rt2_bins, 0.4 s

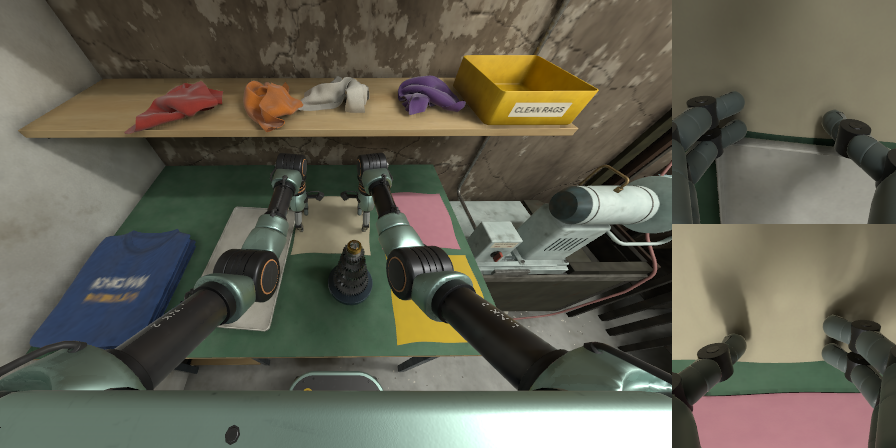R 636 -97 797, 1 0 -100, 100 -1 1, 56, tips 0 -37 145, 12 36 146, -12 36 147. L 635 122 797, 1 0 -100, -100 0 -1, 56, tips 0 37 145, 12 -36 146, -12 -36 146. Base. Head 0 52. Camera 129 0 1416, 62 0 -79, 0 -100 0

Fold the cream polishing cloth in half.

0 128 128 128 128 128 128 181 128 132 128 128 124 128 128 123 128 128 128 128 128 128 128 162 128 124 128 128 132 128 128 133 128 128 128 128 128 128
